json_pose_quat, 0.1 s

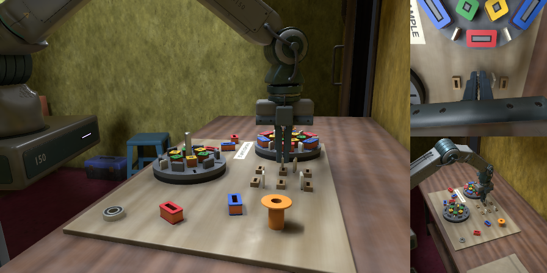R 678 -7 839, -1 0 -100, 99 -12 0, 4. Camera 579 -613 1042, -10 96 -25, 99 9 -5
{"arm": {"position": [0.678, -0.007, 0.839], "rotation": [0.001, -0.749, -0.662, 0.002], "gripper": 0.004}}

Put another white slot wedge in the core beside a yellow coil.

{"arm": {"position": [0.678, -0.007, 0.847], "gripper": 0.000}}
